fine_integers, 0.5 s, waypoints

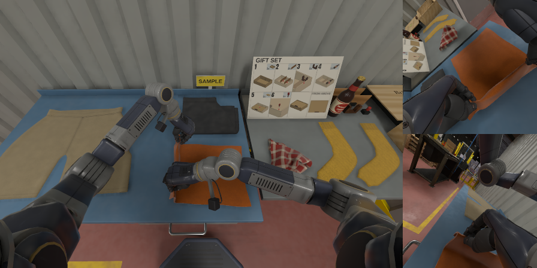R 322 97 918, 0 30 -95, 5 95 30, 0, tips 15 39 125, 22 51 126, 4 52 126, -12 47 122, -27 49 109. L 523 87 917, 0 30 -95, 5 95 30, 0, tips 17 -38 124, 22 -53 126, 4 -48 125, -12 -47 122, -27 -49 109. Base. Head 0 53. Camera 109 0 1507, 60 0 -80, 0 -100 0
32156,9651,91777,-807,-30955,-4833,0,1465,3857,12485,2153,5110,12591,406,5205,12598,-1250,4691,12209,-2713,4880,10947,52333,8696,91736,-719,-31012,-4733,0,1700,-3811,12394,2190,-5290,12636,364,-4762,12535,-1246,-4719,12196,-2734,-4916,10949,0,0,0,11,9185

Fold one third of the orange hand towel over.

32087,7471,91655,-808,-30714,-6019,0,2113,8081,10023,1816,2575,11278,503,3877,11864,-1245,4759,12199,-2704,4877,10948,52356,6945,91712,-716,-30767,-5927,0,2065,-7768,10117,1856,-2825,11389,542,-3517,11812,-1246,-4717,12197,-2725,-4913,10949,-33,-3,0,75,9029
